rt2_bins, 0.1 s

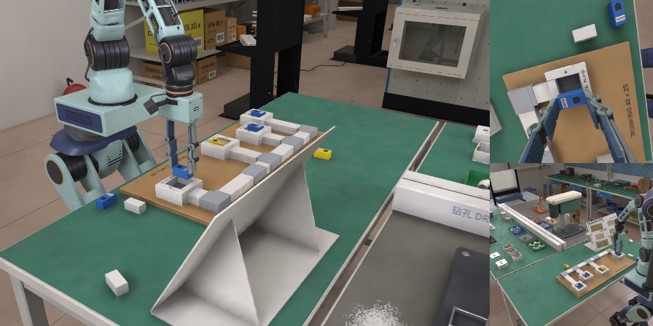R 413 -138 104, -1 0 -100, -100 -1 1, 48. Base. Camera 1078 -928 613, -46 76 -45, 85 53 2

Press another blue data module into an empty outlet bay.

0 128 128 128 128 128 128 187 128 128 128
